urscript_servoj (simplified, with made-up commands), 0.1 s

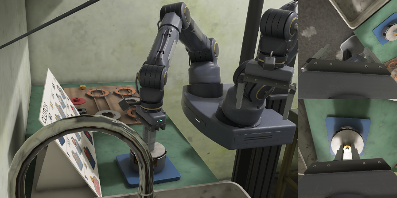R joints -47 74 3 59 -18 63 48, 425 233 93, 0 0 -100, 20 -98 0, 23. L joints 9 -28 -23 119 -28 77 18, 178 422 280, 0 0 -100, 71 -70 0, 110. Torso joints 533. Base. Camera 708 1115 611, -28 -89 -37, -96 28 6
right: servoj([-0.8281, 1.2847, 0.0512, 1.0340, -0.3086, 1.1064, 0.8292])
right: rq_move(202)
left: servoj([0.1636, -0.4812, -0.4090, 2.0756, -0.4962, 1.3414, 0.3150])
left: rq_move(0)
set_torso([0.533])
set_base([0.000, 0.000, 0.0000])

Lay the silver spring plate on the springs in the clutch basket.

right: servoj([-0.8234, 1.3099, 0.0468, 1.0384, -0.3112, 1.0750, 0.8313])
right: rq_move(254)
set_base([0.000, 0.000, 0.0001])
